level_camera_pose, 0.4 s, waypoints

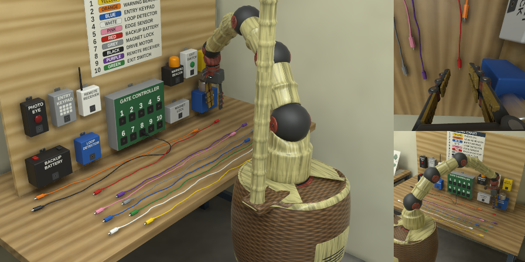R 86 870 2114, 8 99 11, -82 0 58, 44. Base. Camera 1733, 0 43 90, 100 0 0
R521717779508599511418500558044 B500500500

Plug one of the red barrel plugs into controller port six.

R521738778508599511420500560023
